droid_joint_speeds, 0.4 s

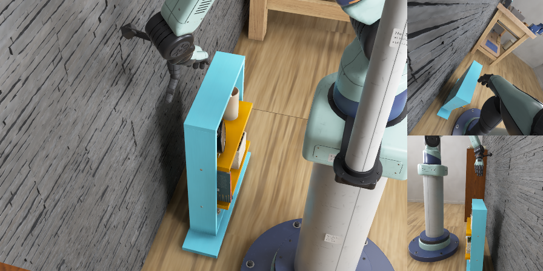R joints -111 39 -11 115 -41 41 142, 33 418 727, -7 6 -100, 100 -5 -8, 96, tips 15 -25 116, 21 117 117, 4 118 118, -13 119 114, -28 115 94. Camera -894 64 1608, 65 21 -73, 29 -96 -2

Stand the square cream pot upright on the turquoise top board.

[-0.04, 0.37, -0.47, 0.34, -0.42, -0.92, 0.47, 0.00, 0.000, -0.011, -0.004, 0.000, 0.011, -0.003, 0.001, 0.005, -0.001, 0.000, 0.000, 0.000, 0.000, 0.000, 0.000]
